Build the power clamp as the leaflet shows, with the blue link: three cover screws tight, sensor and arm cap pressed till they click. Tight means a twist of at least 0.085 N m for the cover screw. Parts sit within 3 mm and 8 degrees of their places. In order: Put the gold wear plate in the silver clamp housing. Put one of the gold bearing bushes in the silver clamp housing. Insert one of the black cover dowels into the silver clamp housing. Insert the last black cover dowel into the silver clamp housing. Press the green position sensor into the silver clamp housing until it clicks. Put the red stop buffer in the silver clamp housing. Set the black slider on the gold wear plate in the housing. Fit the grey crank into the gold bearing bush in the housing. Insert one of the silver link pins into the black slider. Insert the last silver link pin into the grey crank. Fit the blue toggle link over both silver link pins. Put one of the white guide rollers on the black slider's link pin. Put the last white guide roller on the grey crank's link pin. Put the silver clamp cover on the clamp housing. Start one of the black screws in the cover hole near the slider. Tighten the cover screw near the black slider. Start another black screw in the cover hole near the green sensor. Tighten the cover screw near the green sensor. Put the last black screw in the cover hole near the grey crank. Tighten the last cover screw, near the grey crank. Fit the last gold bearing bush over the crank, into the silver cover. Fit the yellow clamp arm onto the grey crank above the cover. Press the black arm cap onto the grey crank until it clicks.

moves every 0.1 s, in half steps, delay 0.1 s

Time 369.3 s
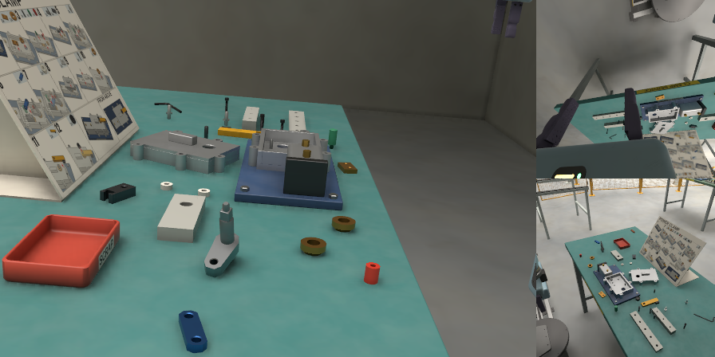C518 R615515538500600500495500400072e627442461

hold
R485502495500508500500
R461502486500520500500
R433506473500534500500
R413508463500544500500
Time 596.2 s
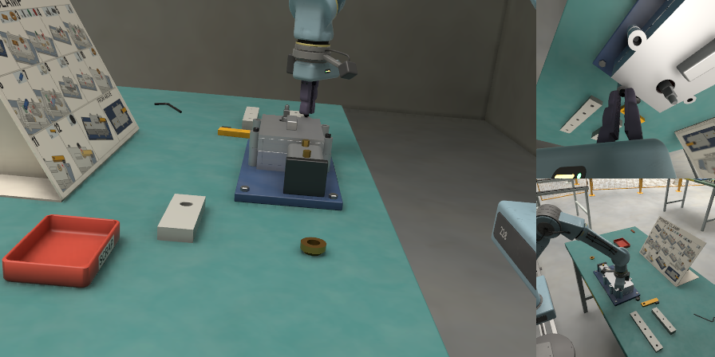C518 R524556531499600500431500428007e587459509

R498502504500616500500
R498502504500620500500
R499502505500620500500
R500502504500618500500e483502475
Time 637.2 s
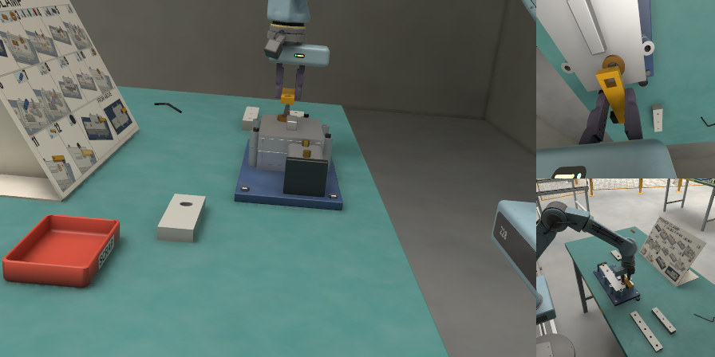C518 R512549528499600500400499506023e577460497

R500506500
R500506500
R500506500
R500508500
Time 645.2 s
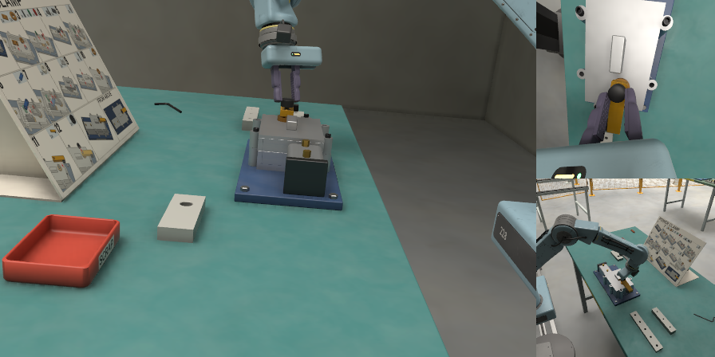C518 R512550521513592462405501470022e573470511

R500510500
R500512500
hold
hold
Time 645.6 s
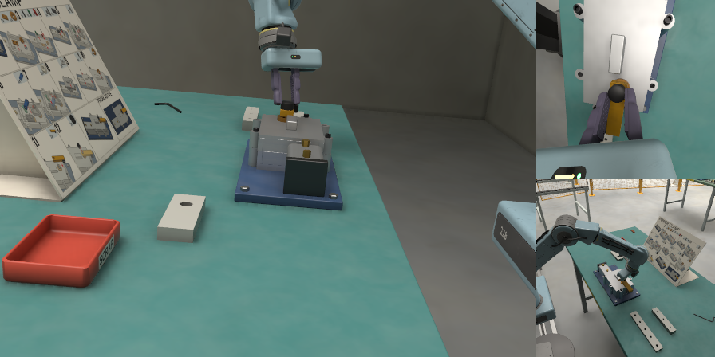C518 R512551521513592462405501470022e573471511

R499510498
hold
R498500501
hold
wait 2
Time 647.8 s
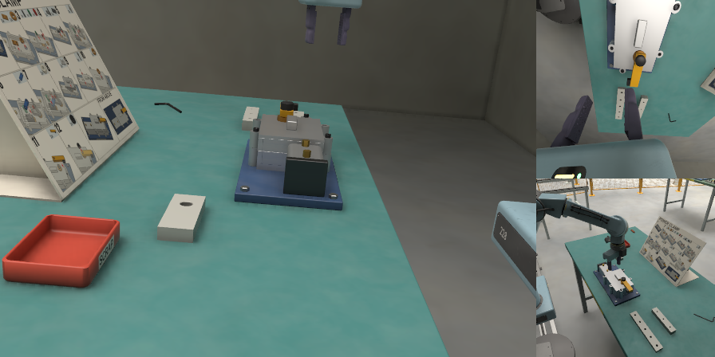C518 R524523522499600500405499470050e595448492

hold
hold
hold
hold
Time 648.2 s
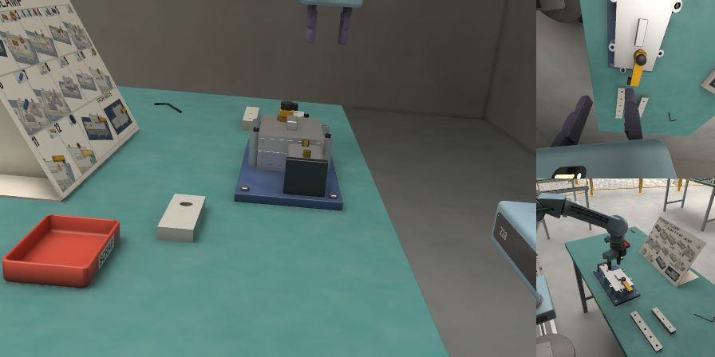C518 R524523522500600500405500470050e595448491

hold
hold
hold
hold
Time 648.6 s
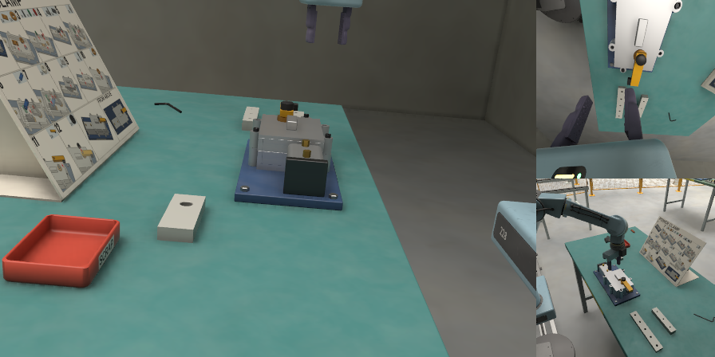C518 R524523522500600500405500470050e595448492

done
